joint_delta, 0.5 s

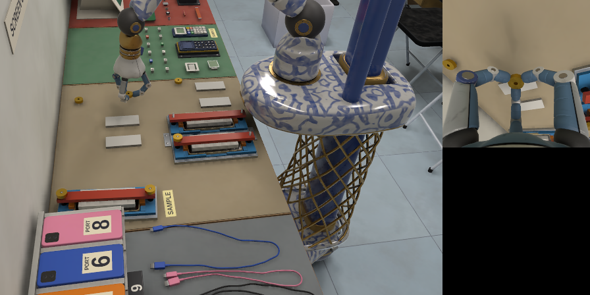R joints 23 46 24 99 -31 36 -109, 564 -49 54, 9 -2 -100, -61 79 -7, 21, tips 0 -20 132, 16 9 132, -16 8 132. Torso joints 580. Base. Camera 559 1143 892, -18 -73 -66, -98 19 7

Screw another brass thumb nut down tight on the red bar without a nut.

R512409600685441485334485t500504498i493496495m506497497 B500500500
